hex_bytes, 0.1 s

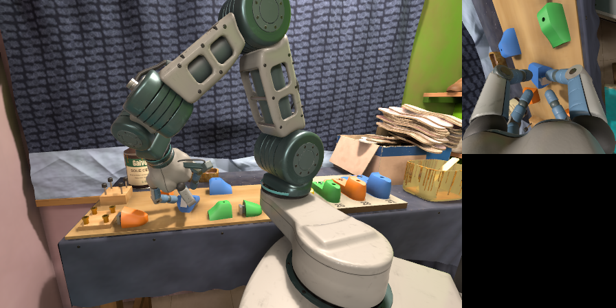R -129 247 535, 12 78 62, -79 45 -41, 42, tips 0 -30 157, 30 0 157, 0 31 157, -31 0 157. Base. Camera 324, 0 25 97, 100 -1 0

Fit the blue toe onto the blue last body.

81D8227F988A7957F7CE78007A682087180083580087C83678E800835800800800
